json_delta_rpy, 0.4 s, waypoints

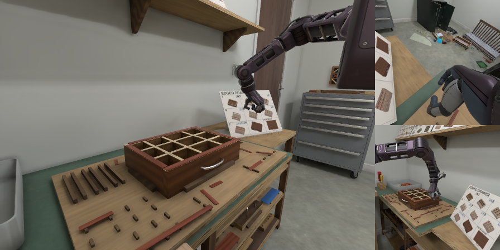R 461 -332 179, 35 -21 -91, -90 -36 -27, 17, tips 14 19 90, 14 60 91, 5 36 62, -8 34 56, -18 33 50. Base. Camera 73 471 322, 71 -66 -25, -68 -73 0

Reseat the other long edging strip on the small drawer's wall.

{"arm": {"position": {"x": 42.9, "y": 17.7, "z": 7.1}, "rotation": {"roll": -1.3, "pitch": -17.9, "yaw": -19.7}, "thumb": {"thumb_x": 0.0, "thumb_y": 0.1, "thumb_z": 0.0}, "index": {"index_x": -0.3, "index_y": 0.0, "index_z": -0.1}, "middle": {"middle_x": 0.0, "middle_y": 0.3, "middle_z": -0.4}, "ring": {"ring_x": 0.0, "ring_y": -0.1, "ring_z": 0.0}, "little": {"little_x": 0.4, "little_y": 0.0, "little_z": -0.7}}}
